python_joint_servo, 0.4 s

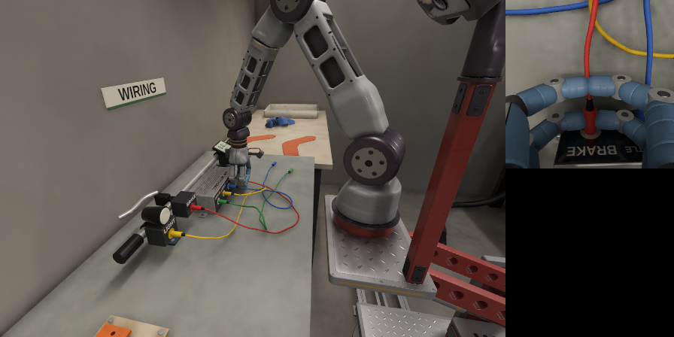R joints 23 27 125 1 29 -113, 696 -165 23, -1 1 -100, 1 100 1, 0, tips 18 -6 130, 18 5 130, -18 11 128, -18 -10 128. Torso joints 387. Base. Camera 452 630 469, 22 -88 -42, -97 -23 -3
arm.servo_j([0.393, 0.474, 2.177, 0.021, 0.503, -1.970])
arm.gripper.move(0.000)
arm.move_thumb(0.018, -0.006, 0.130)
arm.move_index(0.018, 0.005, 0.130)
arm.move_middle(-0.018, 0.011, 0.128)
arm.move_ring(-0.018, -0.010, 0.128)
torso.move(0.387)
base.move(0.000, 0.000, 0.000)

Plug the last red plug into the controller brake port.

arm.servo_j([0.396, 0.469, 2.187, 0.014, 0.495, -1.968])
arm.move_thumb(0.018, 0.016, 0.111)
arm.move_index(0.018, -0.026, 0.100)
arm.move_middle(-0.018, -0.020, 0.103)
arm.move_ring(-0.018, 0.020, 0.103)
